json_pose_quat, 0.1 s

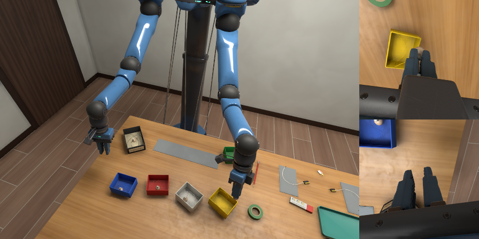R 743 -109 154, 16 2 -99, 36 -93 3, 18. L 695 492 170, 29 12 -95, 93 -26 25, 7. Camera 1126 418 909, -67 -28 -69, -41 91 3
{"right": {"position": [0.743, -0.109, 0.154], "rotation": [0.003, 0.980, 0.183, 0.079], "gripper": 0.018}, "left": {"position": [0.695, 0.492, 0.170], "rotation": [0.040, 0.779, 0.606, 0.153], "gripper": 0.007}}

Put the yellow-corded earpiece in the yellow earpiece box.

{"left": {"position": [0.701, 0.496, 0.153], "rotation": [0.012, 0.877, 0.454, 0.157], "gripper": 0.005}}
